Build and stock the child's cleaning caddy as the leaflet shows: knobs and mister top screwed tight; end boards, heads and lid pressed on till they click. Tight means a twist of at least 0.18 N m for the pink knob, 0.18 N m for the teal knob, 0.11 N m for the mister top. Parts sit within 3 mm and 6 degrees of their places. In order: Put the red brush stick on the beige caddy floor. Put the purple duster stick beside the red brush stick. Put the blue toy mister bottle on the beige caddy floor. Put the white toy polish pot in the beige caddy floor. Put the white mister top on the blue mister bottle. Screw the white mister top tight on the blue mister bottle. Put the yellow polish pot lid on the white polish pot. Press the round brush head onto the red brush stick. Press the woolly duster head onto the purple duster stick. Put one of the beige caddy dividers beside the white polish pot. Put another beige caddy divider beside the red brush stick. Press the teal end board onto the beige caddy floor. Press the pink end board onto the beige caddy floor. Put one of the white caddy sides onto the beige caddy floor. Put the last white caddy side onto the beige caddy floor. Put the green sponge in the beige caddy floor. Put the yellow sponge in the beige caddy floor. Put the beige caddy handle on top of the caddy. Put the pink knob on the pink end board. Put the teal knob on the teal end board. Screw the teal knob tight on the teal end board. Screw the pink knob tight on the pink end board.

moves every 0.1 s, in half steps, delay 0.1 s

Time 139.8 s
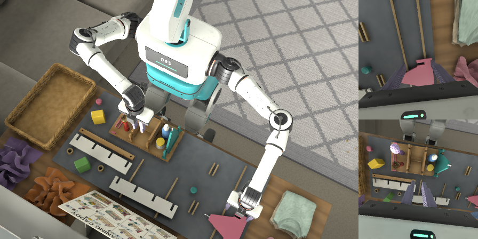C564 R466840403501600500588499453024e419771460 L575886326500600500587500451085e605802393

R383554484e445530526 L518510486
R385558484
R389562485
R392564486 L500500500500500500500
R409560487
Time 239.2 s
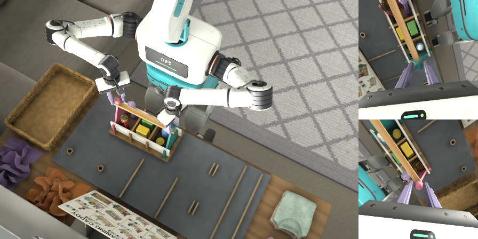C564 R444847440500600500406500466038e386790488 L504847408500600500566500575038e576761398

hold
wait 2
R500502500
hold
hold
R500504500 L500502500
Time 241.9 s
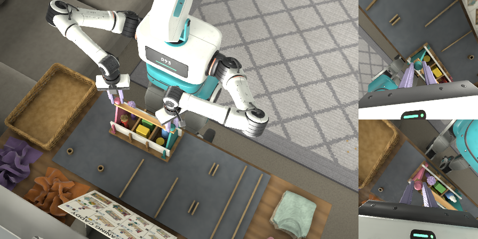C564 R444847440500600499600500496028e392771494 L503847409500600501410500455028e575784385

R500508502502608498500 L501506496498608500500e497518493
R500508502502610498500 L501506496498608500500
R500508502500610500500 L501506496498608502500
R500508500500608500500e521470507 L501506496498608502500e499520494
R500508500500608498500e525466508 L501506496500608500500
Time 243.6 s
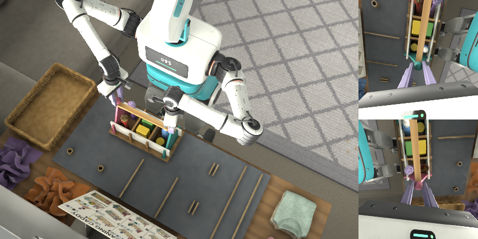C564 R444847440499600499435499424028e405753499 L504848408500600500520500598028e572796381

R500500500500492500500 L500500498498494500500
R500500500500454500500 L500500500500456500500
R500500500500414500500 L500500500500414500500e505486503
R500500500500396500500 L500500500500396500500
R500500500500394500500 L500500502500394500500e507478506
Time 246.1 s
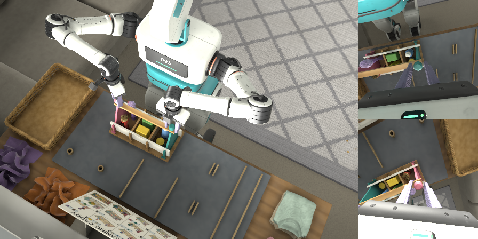C564 R444847440500600500441500581038e387785490 L504847408499600500590501456038e577771391

R500500500500394500500e498516491 L500500500500394498500e496468520
R500500500502392502500 L500500500500394498500
R500500500500392502500 L500500500500394500500
R500502500500400500500e497516495 L500500500500402500500
R500500500500438500500 L500500500500438500500
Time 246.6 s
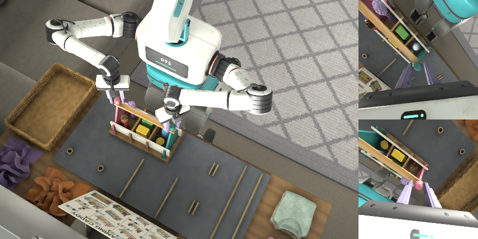C564 R444847440500600500400500490038e386790487 L504847408500600500584500554038e576763396

R500500500
hold
R500500500500500500462 L500500500500500500462
hold
hold
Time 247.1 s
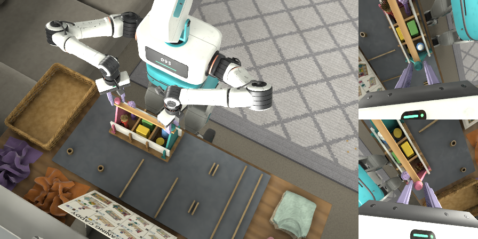C564 R444847440500600500407500463038e386791487 L504848408500600500566500575038e576761398

hold
hold
hold
R500502500
R500504500 L500502500
R500506500500508500500 L500506500500508500500
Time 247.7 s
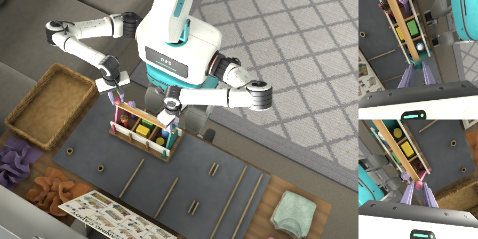C564 R444847440500600500407500463028e386791487 L504847408500600500566500575028e576761398

R500506500500546500500 L500506500500546500500
R500506500500588500500 L500506500500588500500e504524482
R500506500500604500500 L500506500500604500500
R500506500500608500500e502480509 L500506500500608500500
R500506500500608500500 L500506500500608500500
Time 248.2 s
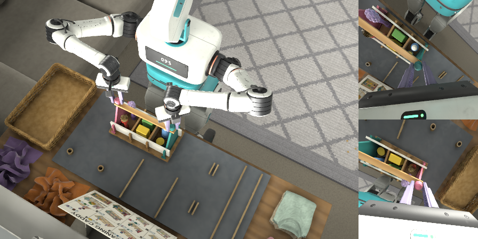C564 R444847440500600500404500527028e386789488 L504848408500600500598500520028e576765395

R500506500500608498500 L500506500500608500500e504528482
R500506500500610498500 L500506500500608500500
R500506500500610498500e504480509 L502506500500608500500
R500506500500608500500 L502506500500608500500
R500506500500608500500 L502506500500608500500e501524488
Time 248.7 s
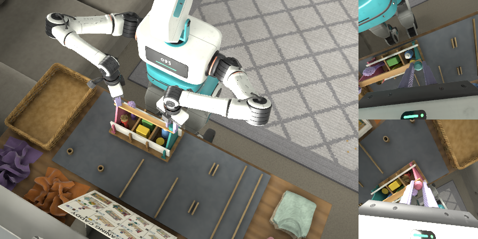C564 R444847440500600500474500597028e388784490 L503848408500600500568500427028e576773390

R500506500500608500500 L502506498500610500500
R500506500500608500500e504480511 L502506498500610500500
R500506500500610500500 L502506498500608500500
R500506500500610500500 L502506498500608500500e498522489
R500506500500608500500 L502506498500608500500
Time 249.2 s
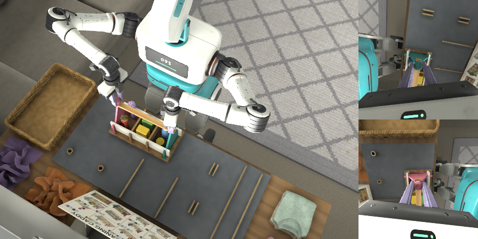C564 R444847440500600500570500572028e389778492 L503848408499600501472500404028e576779387

R500506500500608500500e508476512 L502506498498608500500
R500506500498608500500 L503506497498608500500
R500506500500608500500 L503506497498608500500e497518493
R500506502500608500500 L503506497498608500500
R500506502500608500500e512474509 L503506497498608500500
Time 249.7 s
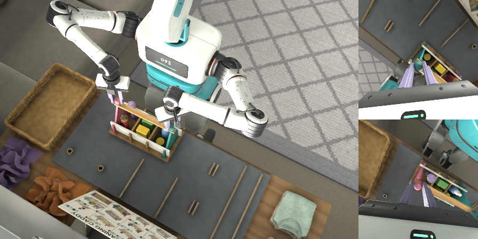C564 R444848440500600499597500478028e392772494 L503848409500600501403500474028e575785384

R500506500500610498500 L501506496498608500500
R500506500500610498500e517472508 L501506496500608500500e497520493
R500506500500608498500 L501506496500608500500
R500506500500608498500 L501506496498608502500
R500506500500608498500 L501506496498608502500e499518496
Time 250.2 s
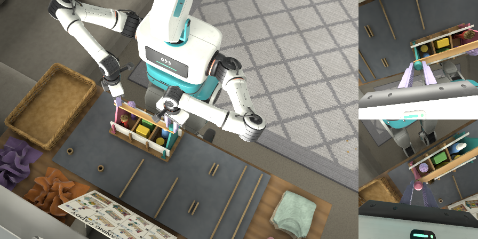C564 R444848440500600499531499405028e396764496 L504848409500600500428500570028e573790382

R500506500500608500500e527466506 L500506498500608500500
R500506500500610500500 L500506498500608500500
R500506500500602500500 L500506498500602500500
R500506500500562500500 L500506498498564500500
R500506500500522500500
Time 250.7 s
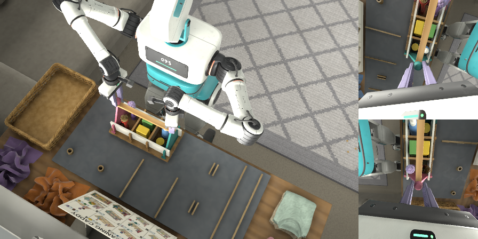C564 R444848440499600500440499420028e403756498 L504848408500600500516500599028e572795381

L500506498500504500500
hold
hold
R500504500500500500514 L500502498500500500515
R500502500500500500513 L500500498500500500513
R500500500
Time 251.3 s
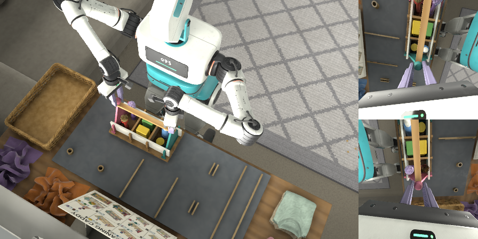C564 R444848440499600500436499423028e404755498 L504848408500600500520500598032e572796381

R500500500500492500500 L500500500500492500500
R500500500500454500500 L500500500500454500500e503488503
R500502500500414500500 L500500500500414500500
R500502500500396500500 L500500500500396500500e507478506
R500500500500394500500 L500500500500394498500
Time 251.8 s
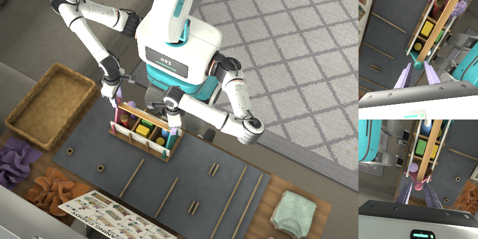C564 R444848440500600499476499403041e401758498 L504848408500600500475500597041e573794381

R500500500500392500500e481526494 L500500502502394500500
R498500500500392500500 L500500500502394500500
R500500500500394500500 L500500500500394500500e505478507
R500500500500394502500 L498500500500392500500
R500500500500392502500 L500500500502392500500
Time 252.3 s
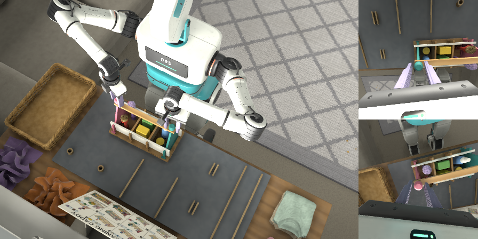C564 R444848440500600500571500430041e395767496 L504848408500600500404500529041e574788383

R502502500500392500500e487524493 L500500500502394500500e506482508
R500502500500392500500 L500500500500394500500
R500500502500392500500 L500500502500394500500
R500500500500394500500e489522493 L500500500502394500500e506478510
R500500498500394500500 L500500500502394500500
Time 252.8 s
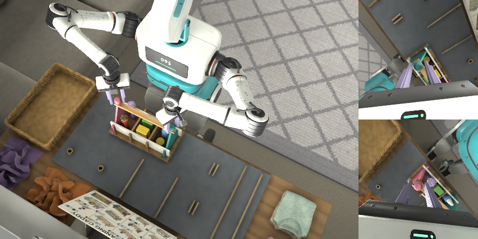C564 R444848440500600499597500526041e391774494 L504848408500600500426500433041e575783385

R500500500500392500500 L500500500500392500500
R500502500500392500500e494522492 L500500500500394500500e502478511
R500502500500394500500 L500500500500394500500
R502500500502394500500 L500500500500394500500
R500500500500392500500e496518491 L500500500502394500500e503476513
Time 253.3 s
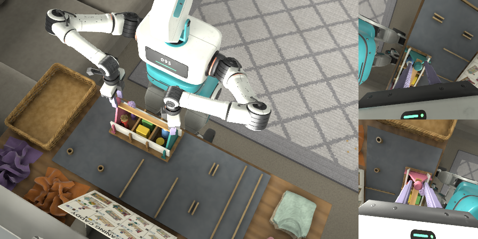C564 R444848440500600500528500596041e388780492 L504848408500600500519500402041e576777388

R500500500500392500500 L500500500502392500500
R500500502500392502500 L500500500500392500500
R500500500500392500500e498518491 L500500500500394500500e498474516
R500500500500394500500 L500500500500394500500
R500500500500394500500 L500500500500394498500
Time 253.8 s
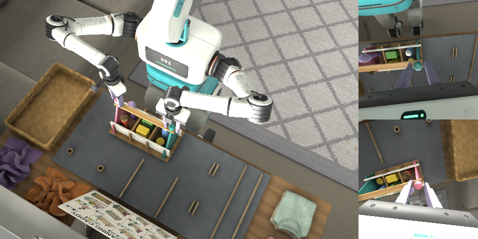C564 R444848440500600500431500572041e387786489 L504848408499600500594501466041e577770391

R500502500500392502500e498516491 L500500500500394498500e496472520
R500502500500392502500 L500500500500394500500
R500500500500392500500 L500500500500394500500
R500500498500400500500e499514494 L500500500500400500500e495470521
R498500500500440502500 L500500500500438500500
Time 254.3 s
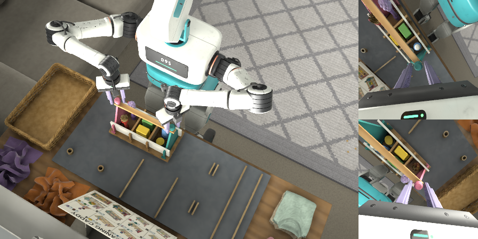C564 R444848440500600500402500478041e386792487 L504848408500600500578500562041e576763396

R500500502500480502500 L500500500500480500500
hold
hold
hold
R500500500500500498460 L502500500500500500460
hold
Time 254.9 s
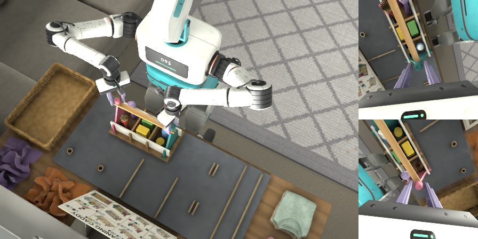C564 R444848440499600500408499461041e386792487 L504848408500600500566500575041e576760398

L500500498502500500500
R500500498500508500500 L500500498502508500500
R500502498500544500500 L500502500500546500500
R500504498500582500500 L500504500498586500500
R500504498500600500500e503480507 L500504500500604500500
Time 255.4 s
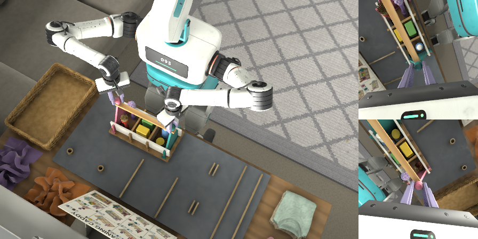C564 R444848440500600500405500468028e386792487 L504848408500600500571500570028e576762397

R500504498500604498500 L500504500500608500500
R500504498500604498500 L500504500500610500500e502526482
R500504498500602498500 L502504500500610500500
R498504498500602500500 L502504500500608500500
R498504498500602500500e504480511 L502504500500608500500e504524484
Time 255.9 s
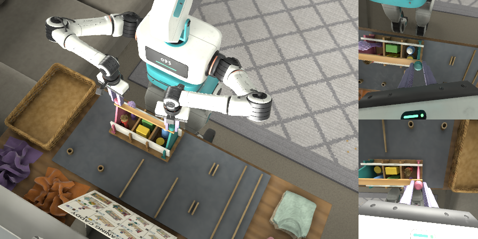C564 R444848440500600500424500565028e387787489 L503848408500600500595500469028e576770392

R498504500498604500500 L502504498500608500500
R498504500500604500500 L502504498500608500500
R498504500500602500500 L504504499500608500500e503524488
R498504500500602500500 L504504499500610500500
R498504500500602500500e506478510 L505504497500610500500
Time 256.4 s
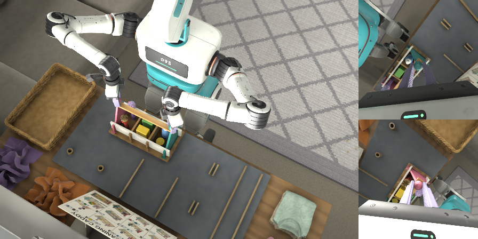C564 R444848440500600499512501599028e388782490 L503848408500600500522500402028e576776388

R498504500500604500500 L502504498498610500500
R498504500500604500500 L503504497498610500500e498520491
R498504502500602500500 L500504498500610500500
R500504502500602500500e508476508 L500504498500610500500
R500504502500604500500 L500502500500612500500
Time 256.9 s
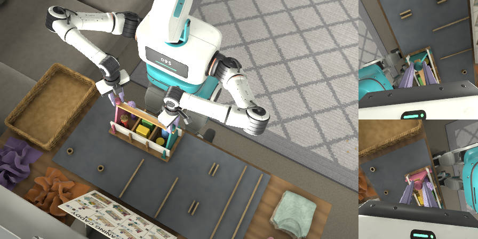C564 R444848440500600499584500554028e390777492 L504848408500600500435500424029e576783385

R500504502500604500500 L500502500498612500500e495518493
R500502500500604500500 L500502500498610500500
R500502500500606500500e515472506 L500502502500610500500
R500502500500606500500 L502502502500610500500
R500502500500604500500 L502502500498612500500e495516495
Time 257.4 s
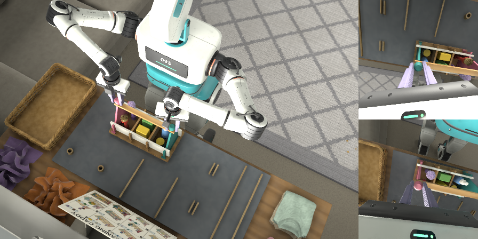C564 R444848440500600499588500452029e393770494 L503848408499600500404499527029e575788383

R500500500502604500500 L502502498498604500500
R500500500502604500500e521470507 L502502498500564500500
R500500500500604500500 L502502498500524500500
R500500500500604500500
R500500500500598500500
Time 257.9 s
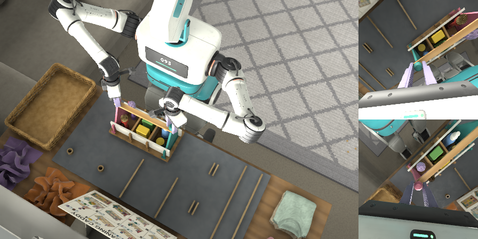C564 R443848440500600500519500402029e398763496 L503848408499600501443499582029e574792382

R500500500500560500500
R502500498500522500500
hold
hold
R500502498
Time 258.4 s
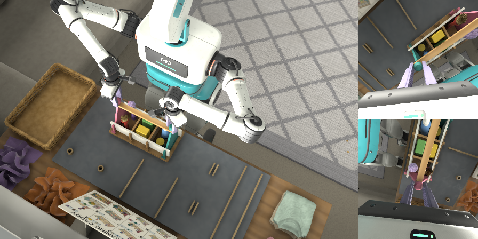C564 R444848440500600500463500407028e400759497 L503848408499600500444499583028e574792382

R500504498 L502504498
R500506498 L502506498
R500508498 L502508498
R500506498 L502506498
R500504498 L502504498
R500502498 L502502498
R500500498500500500522 L502500498500500498522
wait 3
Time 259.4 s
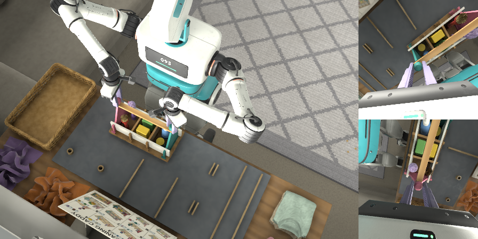C564 R444848440500600500463500407028e400759497 L503848408500600501445499583028e574792382

hold
R500500502
hold
hold
hold
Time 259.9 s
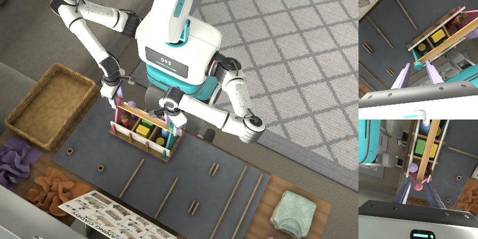C564 R444848440500600500463500407050e400759497 L504848408500600500445500583050e574792382

R498468502 L502466498
R493436503500500500530 L507434497500500500530e506466510
R483430511 L520432492
R465444521 L535444481
R440460531e478512561 L559460466
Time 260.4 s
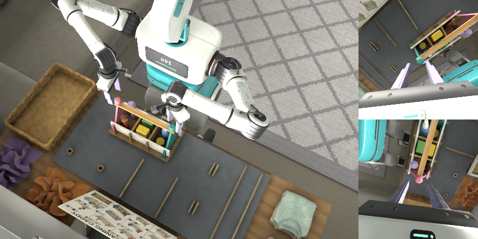C564 R441836442500600500463500407074e400758503 L507836406500600500445500583050e576787384

R423474540e465534566 L577474458e583504525
R425486542e456552558 L579486459e583504531
R434496536 L566494464e566508527
R460502522 L538500478e534510514
R486502507
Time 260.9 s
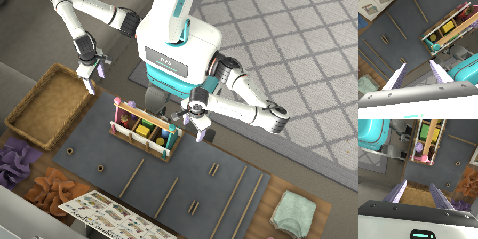C564 R422831452501600499463500407080e391768519 L525831396499600501444499583080e595788390

hold
hold
hold
hold
hold
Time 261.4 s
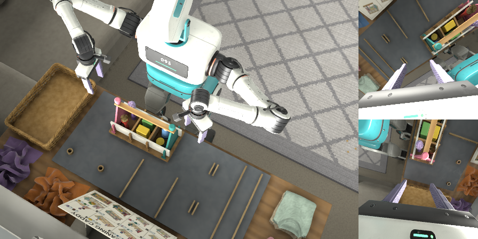C564 R422831452500600500463500407080e390768520 L526831396500600501444499583080e596789391

hold
hold
hold
hold
hold
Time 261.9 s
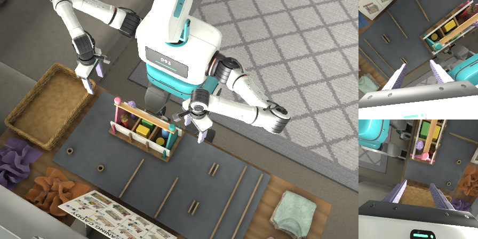C564 R422831452500600500463500407080e390768520 L526831396500600501444499583080e596789391

done
